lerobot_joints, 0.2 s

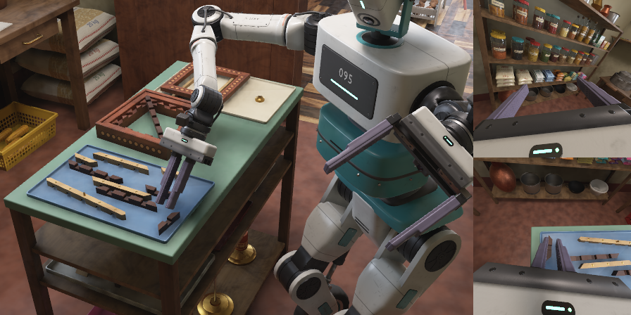R joints 85 51 -103 118 -133 50 55, 528 -132 75, 55 29 -78, 47 -88 0, 20. L joints 15 64 46 138 66 -93 -124, 425 425 440, 95 8 -29, 21 -88 44, 128. Torso joints 307. Base. Camera 885 931 967, -38 -73 -57, -89 45 1
{"right_j1.pos": 85.0, "right_j2.pos": 51.2, "right_j3.pos": -102.6, "right_j4.pos": 117.7, "right_j5.pos": -132.6, "right_j6.pos": 50.1, "right_j7.pos": 54.8, "right_grip.pos": 16, "left_j1.pos": 14.9, "left_j2.pos": 63.7, "left_j3.pos": 46.3, "left_j4.pos": 138.4, "left_j5.pos": 66.4, "left_j6.pos": -92.9, "left_j7.pos": -124.3, "left_grip.pos": 100, "t1.pos": 306.5, "forward.pos": 0.0, "left.pos": 0.0, "turn_left.pos": 0.0}

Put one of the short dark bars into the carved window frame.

{"right_j1.pos": 83.9, "right_j2.pos": 50.5, "right_j3.pos": -103.9, "right_j4.pos": 116.2, "right_j5.pos": -133.8, "right_j6.pos": 47.2, "right_j7.pos": 54.3, "right_grip.pos": 16, "left_j1.pos": 14.8, "left_j2.pos": 63.5, "left_j3.pos": 46.3, "left_j4.pos": 138.5, "left_j5.pos": 66.3, "left_j6.pos": -92.9, "left_j7.pos": -124.4, "left_grip.pos": 100, "t1.pos": 307.1, "forward.pos": -0.3, "left.pos": 0.0, "turn_left.pos": 0.0}
